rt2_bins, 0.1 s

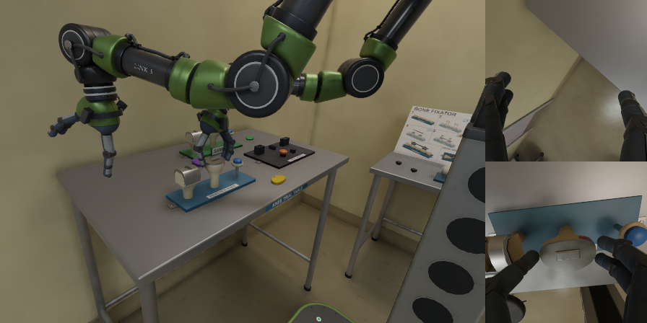R 465 178 955, 1 -2 -100, -1 -100 2, 69, tips 0 -42 144, 12 45 146, -12 43 146. L 571 488 1019, 49 27 -83, -73 -40 -56, 126, tips 0 75 145, 12 -74 147, -12 -74 147. Base. Camera -66 633 1240, 62 -68 -38, -72 -69 6

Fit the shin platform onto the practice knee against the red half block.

0 127 126 135 128 128 128 99 128 129 129 128 128 128 128 128 128 128 128 128 128 128 128 0 128 128 128 128 128 128 128 128 128 128 128 128
